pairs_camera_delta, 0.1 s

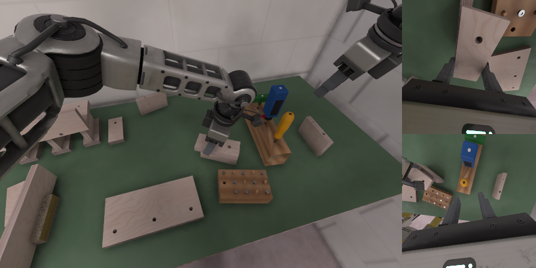R 291 -107 394, -14 41 90, 82 -46 34, 38. L 27 27 521, -25 57 78, -26 74 -62, 55. Base. Head 0 50. Camera 538, 0 -64 -77

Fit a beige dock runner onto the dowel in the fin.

L: position x=+11 y=-10 z=+19 rotation rx=+0.5 ry=+0.1 rz=+0.1 grip=-10 | head pan=+0.1 tilt=+0.0
